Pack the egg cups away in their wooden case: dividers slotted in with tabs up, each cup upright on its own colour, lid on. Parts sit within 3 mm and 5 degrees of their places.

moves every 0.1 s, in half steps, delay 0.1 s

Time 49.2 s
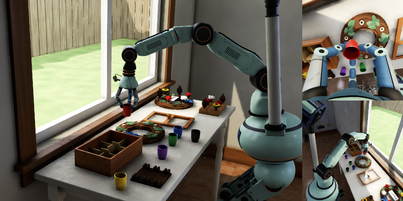C518 R481643664500600501593500536037t500472646i522512646m477514646e564553667

R502504501
Rt500508497i492494497m507494497
Rt500506498i494495498m505495498
hold
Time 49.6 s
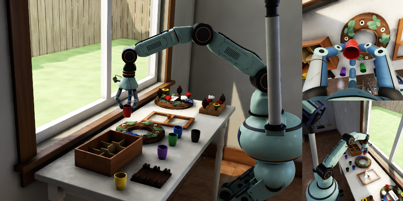C518 R481644664500600500593500537038t500471646i522512647m477513646e563553667

hold
B500501500
B500503500
B500507499
B500511499
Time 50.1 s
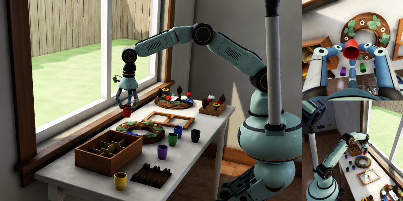C518 R480644663500600500593500537038t500471646i522512647m476513646e563553666

B499514499
B499517498
B499520498
B499523498
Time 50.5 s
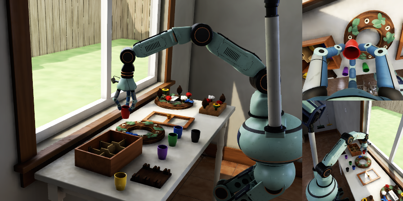C518 R479644658500600500593500536038t500471646i522512647m476513646e561553659

Rt500508497i492495497m506495497 B499526497
Rt500509497i491494496m508494497 B499528497
Rt500510496i490493495m509493496 B499530497
B499533497
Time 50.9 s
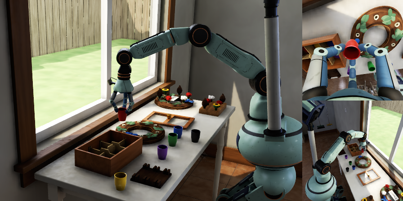C518 R475644648500600500594500535038t500471646i522512647m476513646e557553648

B499535497
Ri491493496 B499536496
B499537496
B499538496
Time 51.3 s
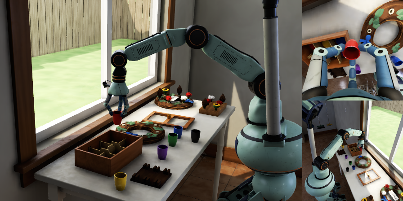C518 R470644635500600500594500534037t500472646i522512646m476513646e552553634

B499539496
B499540496
B499539496
B499538497
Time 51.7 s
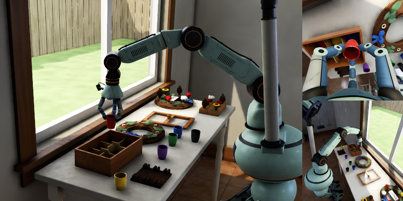C518 R464644623500600500594500533037t500472646i522512646m476513646e547553623

B498538497
B498537496
B499537496
B499534497
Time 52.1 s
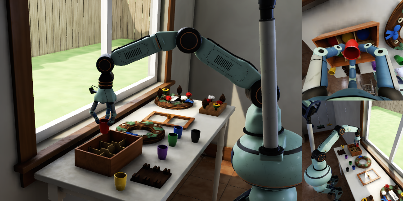C518 R458644607500600500595500532037t500472646i522512646m476513646e540553605

B499532497
B499530497
B499528497
B499525497
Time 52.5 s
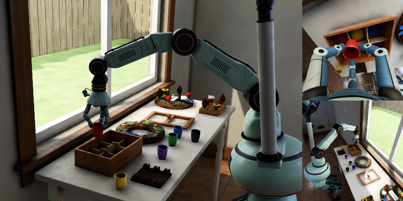C518 R453644596500600500595500531037t500472646i522512646m476513646e535553593

B499522498
B500520498
B500517498
B500513499
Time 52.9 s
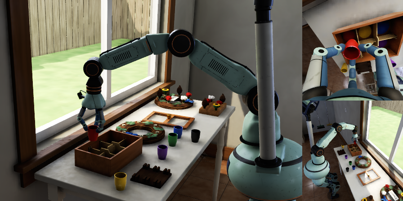C518 R450644588500600500595500531037t500472646i522512646m476513646e532553585

B499509499
B499506499
hold
hold
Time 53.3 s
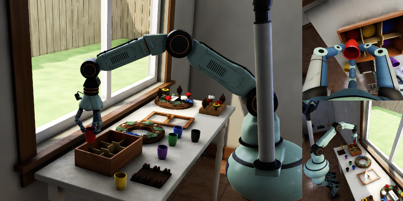C518 R448644585500600500595500530037t500472646i522512646m476513646e531553583

hold
hold
hold
R500510500
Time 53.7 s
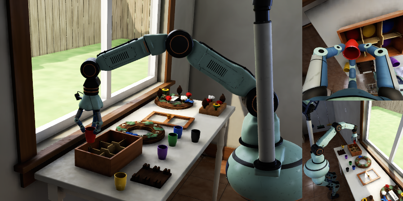C518 R448644585500600500595500530037t500472646i522512646m476513646e531553583

R500522503
R500530503
R499532502
R500526500
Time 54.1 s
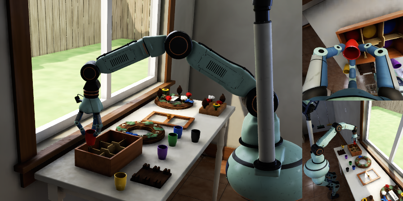C518 R448649586500600500595500530037t500472646i522512646m476513646e530556583

R500516500
R500508500
R500504500
R500502500i492492497
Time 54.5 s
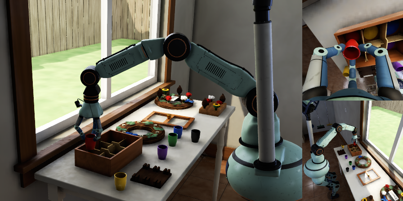C518 R448652586500600500595500530037t500472646i522512646m476513646e529557583

hold
hold
hold
R502514501
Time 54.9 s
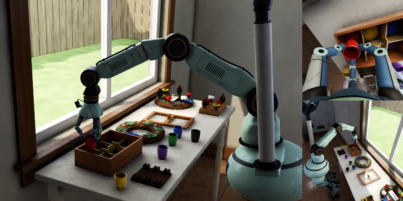C518 R448653586500600500595500530037t500471646i522511647m477513646e529557583

R503530502
R502544501
R499550502
R500550500
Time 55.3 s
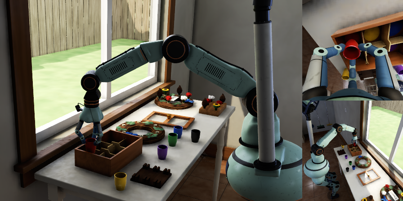C518 R449660586500600500595500530037t500471646i522511647m477513646e527560584

R500542500
R500530500
R502518501i491493495m508492496
R502510501
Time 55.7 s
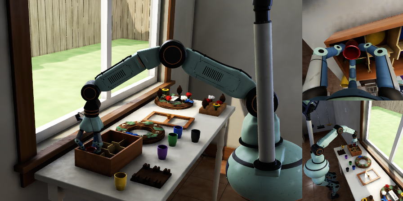C518 R449668586500600500595500530037t500471646i522511647m477513646e526564584

R500506500
hold
hold
R500500500t500508498i493495498m506495498
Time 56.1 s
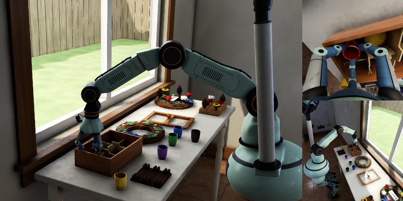C518 R449669586500600500595500530037t500471646i522511646m477513646e525564584

Rt500503499i498498499m502498499
R500498500t500499500i501500500m499500500
R500496500t500497500i503501500m497501500
R500492500t500495500i504502500m496502500
R500486500t500489500i512508500m490506500
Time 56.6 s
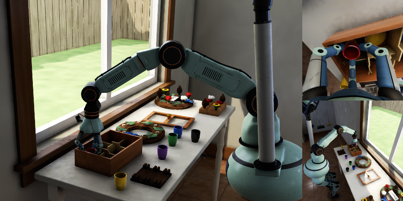C518 R449668586500600500595500530042t500469646i524512647m475514646e526564584

R500476500i510507500
R500464500t500496500m494505500
R501454498
R507450490500498500500
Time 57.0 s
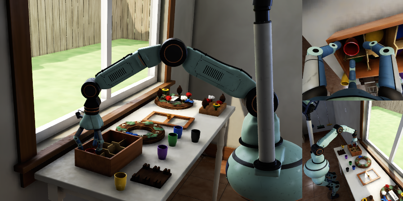C518 R449663586500600500595500530062t500459646i534519647m466519646e527561584

R527450465500482500500i500501500
R546454437500462500500
R561466420501448498500
R565482414501440498500
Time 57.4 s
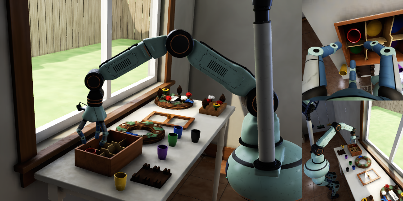C518 R456652577499600500588501548063t500461646i534520647m466520646e535547578

R564494415500436497500
R563498417498432499500
R563504417498432499500
R564512415500434500500
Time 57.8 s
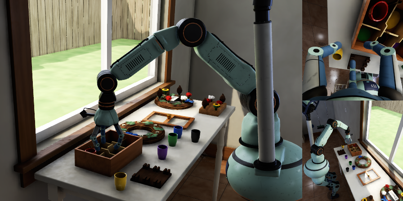C518 R469651558499600500555500584063t500461646i534520647m466520646e542539571

R560528418500440500500
R554540426498448499500
R534548455500466497500
R511546484498484499500
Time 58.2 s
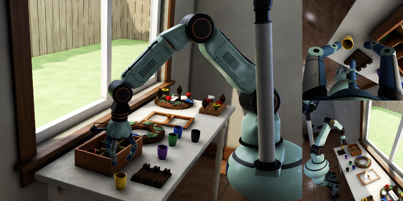C518 R482657542500600500516500599063t500461646i534520647m466520646e544538565

R501534498
R500518503500500500500
R500508500
R500504500
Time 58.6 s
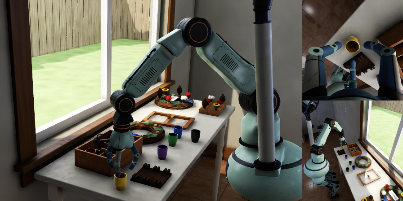C518 R482663541500600500512500599063t500461646i534520647m466520646e541540564

hold
hold
hold
R501516498t500505500i496497500m504498500
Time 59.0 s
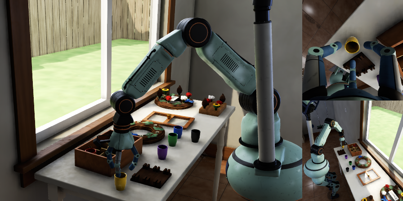C518 R482664541500600500512500599063t500461646i534520647m466520646e541541564

R501530498
R500530500i496497500
R498520499t500505500i495498500m503498500
R500512500i495498500m503498500
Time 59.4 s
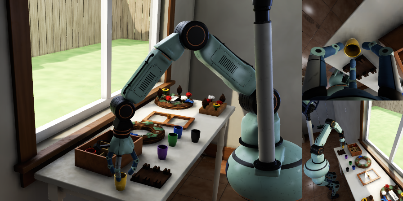C518 R482669541500600500512500599053t500466646i530517647m470518646e539544563

Rt500504500i495498500m503498500
Rt500504500i496497500m503498500
R500500500t500504500i496497500m503498500
Rt500504500i496497500m503498500
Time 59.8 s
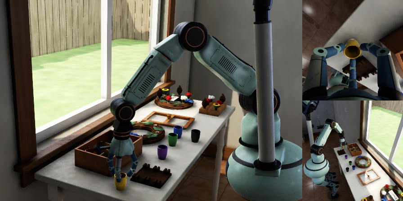C518 R483670541500600500512500599044t500471646i525515647m473516646e539544563

Rt500499500i495497500m500500501
Rt500502499i496498498m502498499
R500498500t500506498i492496497m507496498
R500484500t500511497i490493495m512493496
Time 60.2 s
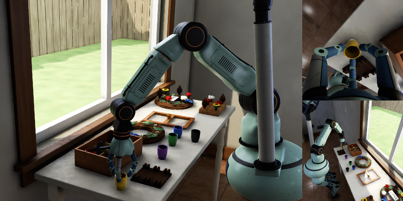C518 R483670541500600500512500599040t500471646i522514646m474515646e539544563

R500462500500498500500m510494496
R499426502500486500500
R496398509500474500500
R484402540500460500500
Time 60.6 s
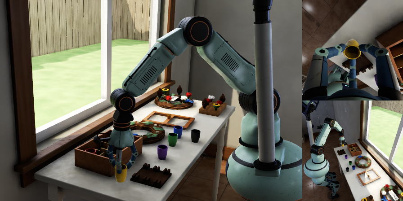C518 R482655542500600500502500600038t500472647i522513646m476515646e545536565

R471428577500450500500
R460460599501444498500
R457480607501440498500
R456492608502438501500
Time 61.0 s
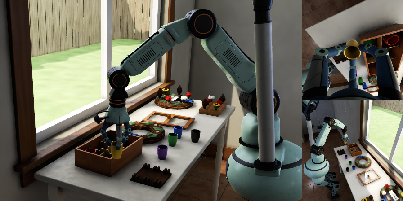C518 R474645561500600500462501593038t500472647i522513646m476515646e546534574

R456496608502438501500t500509496i492492496m508493497
R456502608502440501500
R455508613502440501500
R455514613502446501500
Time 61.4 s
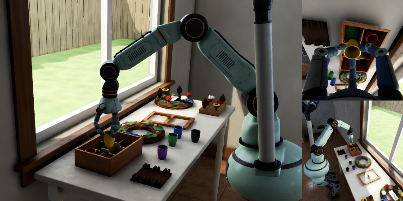C518 R465645585500600499425500567038t500472646i522513646m476514646e541540584

R455518606502454501500
R467526579503468500500
R481530548503484500500
R493524520502494501500
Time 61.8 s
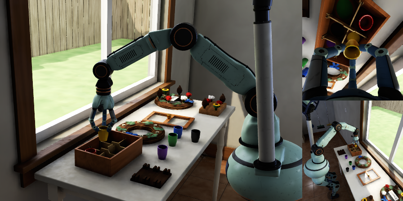C518 R458650603501600500412501547038t500472646i522513646m476514646e535549591

R499514504
R501508498
R498504499t500510497i493491496m507493497
hold
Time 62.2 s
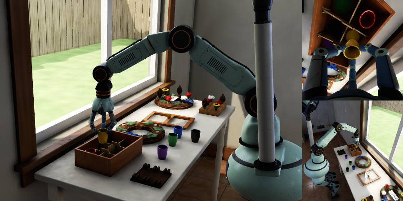C518 R458652603500600500411500546038t500472646i522513646m475514646e535550592

hold
hold
R498512499
R496528499
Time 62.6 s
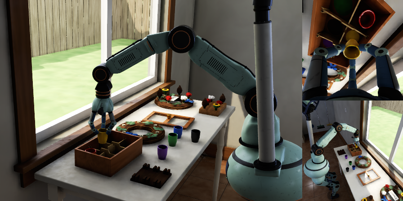C518 R458653603500600500411500546038t500472646i522512646m475514646e535550592

R496542499
R497548500
R500548500
R500542500
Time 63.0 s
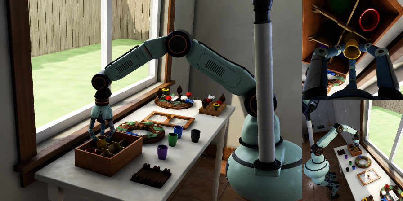C518 R457663603500600500411500546038t500472646i522512646m475514646e531556592

R500530500
R500520500
R502512501
R500504500
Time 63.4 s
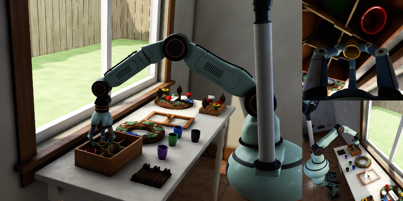C518 R457668603500600500411500546038t500472646i522512646m475514646e530558592

R500502500
Ri494492497m506493498
hold
hold
Rt500505499i497496499m503497499
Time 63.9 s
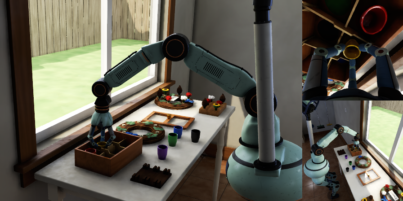C518 R457668603500600500411500546038t500472646i522512646m475513646e530558592

R500500500t500501500i499500500m500500499
Rt500498500i502501500m498501500
R499498502t500496500i503502500m497502500
R499494502
R500486500
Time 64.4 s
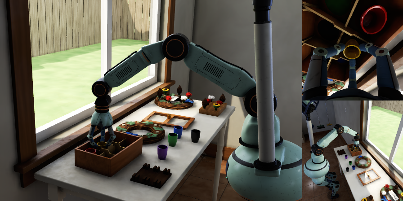C518 R457668603500600500411500546043t500470647i524513646m474515646e530558592

R501474498m500500499
R500464500i503501500m500501500
R500476500i503502500
Rm499501501
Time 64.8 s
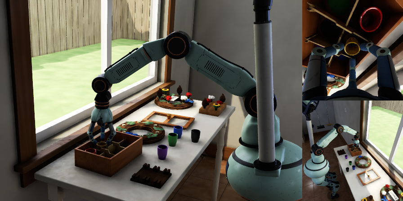C518 R457662604500600500411500546047t500467647i526515646m473516646e531555592

R498500499
hold
R500496500t500494500i505503500m495503500
R503482502t500493500i506504500m494503500
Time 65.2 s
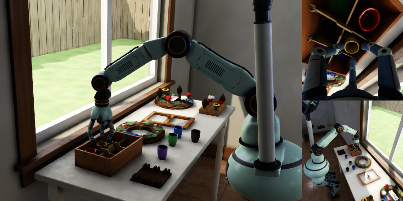C518 R457662603500600500411500546049t500467647i528516646m472517647e531555592

R511464505500498500500
R546456522500484500500
R582454540500470500500
R604464551500460500500
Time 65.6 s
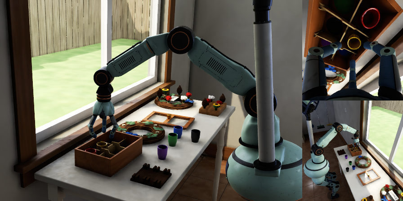C518 R463654607500600500408500539063t500460647i534520646m466519647e539544594

R611478554501452498500
R613488555501446498500
R613490555501442498500
R615492556501436498500
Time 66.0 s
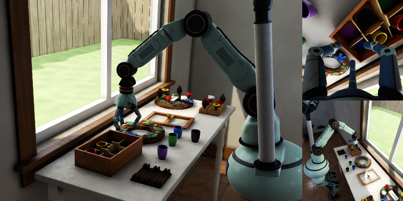C518 R484650616499600500400499509063t500460647i534520646m466520647e551534597

R613494555501434498500
R610496555501434498500
R614498557502432497500
R613500555502430497500
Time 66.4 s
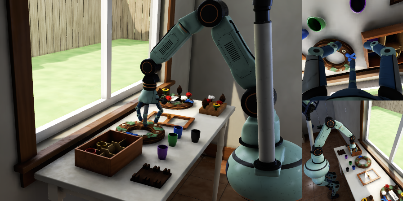C518 R508648628499600500408499461063t500460647i534520646m466520647e564524599

R613504555502432497500
R612508556501434498500
R612512556501436498500
R610514555502442497500
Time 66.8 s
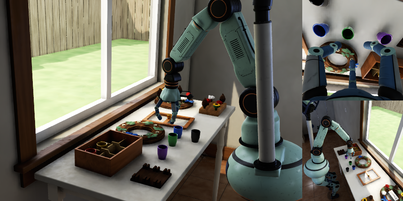C518 R536649642499600499443499418063t500460647i534520646m466520647e577519602

R610516555502446497500
R608526556501450498500
R599538550501458498500
R563548532502472497500
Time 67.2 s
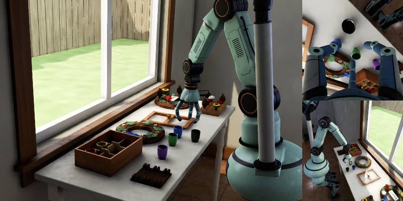C518 R559654653499600499479499402063t500460647i534520646m466520647e582520610

R524550514502484497500
R504538505
R502522501
R500510500
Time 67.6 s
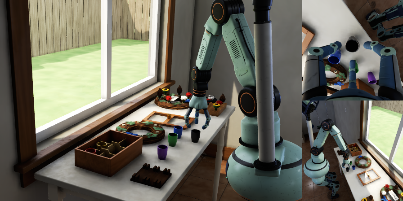C518 R565663656500600500489500401063t500460647i534520646m466520647e579524616

hold
hold
hold
R498518499t500505500i496498500m504498500
